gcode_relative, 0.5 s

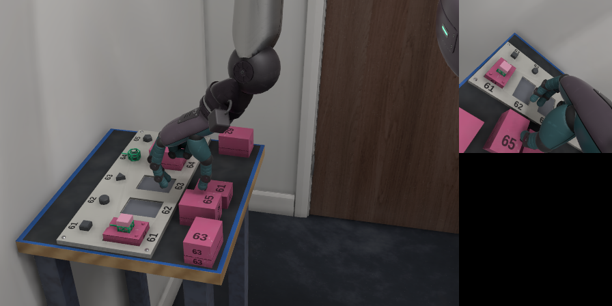R 516 64 57, 1 0 -100, 100 1 1, 49, tips 15 14 124, 24 78 125, 7 79 126, -10 40 66, -21 39 59. Base. Camera 260 761 572, 21 -82 -53, -97 -24 -1

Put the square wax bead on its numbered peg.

G91 G1 X55.6 Y67.9 Z0.6 A-0.3 B-0.9 C0.0 S31.9
M100 (thumb) 0.0 5.5 0.1
M100 (index) 0.0 -4.2 0.0
M100 (middle) 0.0 -6.4 0.1
